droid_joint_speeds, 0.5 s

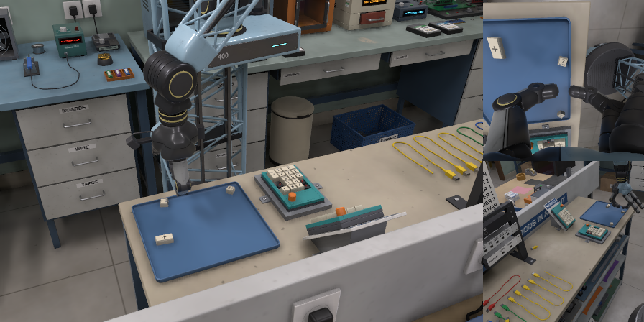R joints -2 53 -53 114 54 49 110, 504 -364 60, -8 3 -100, -97 23 9, 16, tips 0 -20 158, 30 124 157, 0 19 160, -30 124 157. Torso joints 564. Camera 1317 -691 686, -71 44 -55, 52 86 1

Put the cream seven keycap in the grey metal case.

[0.12, 0.10, 0.00, -0.08, 0.09, 0.05, 0.21, 0.89, 0.000, 0.000, 0.000, 0.000, 0.000, 0.000, 0.000, 0.000, 0.000, 0.000, 0.000, 0.000, 0.000]
